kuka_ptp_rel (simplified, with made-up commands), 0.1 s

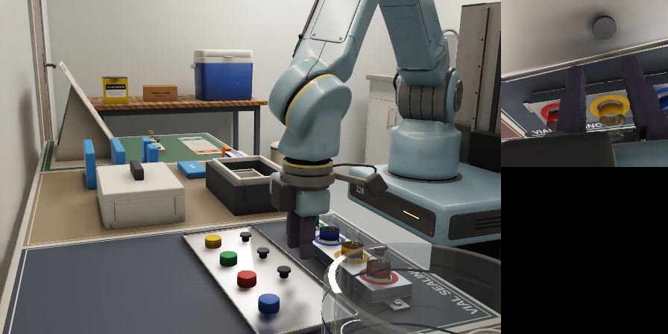R joints -36 45 -1 96 -12 46 24, 503 322 52, 0 -1 -100, 0 -100 1, 28. Torso joints 503. Camera 778 872 308, -33 -91 -23, -94 34 1

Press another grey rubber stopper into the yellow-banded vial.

PTP_REL {A1 0.41, A2 0.60, A3 0.02, A4 -0.55, A5 0.02, A6 -0.05, A7 -0.39}
